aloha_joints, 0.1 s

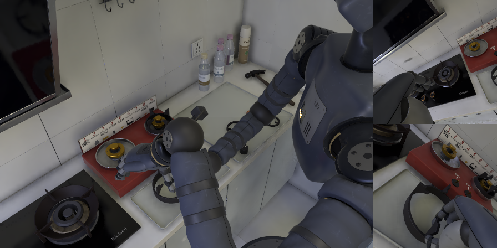R joints 17 15 -55 97 -14 -94 90, 447 -94 72, -2 1 -100, 80 -60 -2, 10, tips 15 31 124, 15 66 125, 7 45 63, -10 43 56, -22 42 51. L joints 63 46 -46 123 61 -91 38, 495 150 435, 0 0 -100, -91 41 0, 96, tips 15 12 123, 21 -106 124, 4 -106 125, -13 -107 122, -28 -104 102. Torso joints 874. Base. Camera 357 603 1026, 8 -73 -67, -100 -8 -3
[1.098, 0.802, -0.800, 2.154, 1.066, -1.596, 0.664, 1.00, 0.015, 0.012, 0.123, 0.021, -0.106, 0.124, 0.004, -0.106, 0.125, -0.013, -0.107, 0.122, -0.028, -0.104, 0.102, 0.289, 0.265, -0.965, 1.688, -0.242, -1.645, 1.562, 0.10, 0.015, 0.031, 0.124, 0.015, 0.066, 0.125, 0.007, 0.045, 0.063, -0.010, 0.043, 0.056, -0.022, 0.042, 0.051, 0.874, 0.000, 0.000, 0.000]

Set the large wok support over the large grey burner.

[1.097, 0.803, -0.800, 2.156, 1.066, -1.595, 0.665, 1.00, 0.015, 0.012, 0.123, 0.021, -0.106, 0.124, 0.004, -0.106, 0.125, -0.013, -0.107, 0.122, -0.028, -0.104, 0.102, 0.315, 0.268, -0.940, 1.775, -0.233, -1.735, 1.510, 0.00, 0.017, 0.050, 0.117, 0.019, 0.048, 0.119, 0.007, 0.045, 0.063, -0.010, 0.043, 0.056, -0.021, 0.041, 0.051, 0.874, 0.000, 0.000, 0.000]
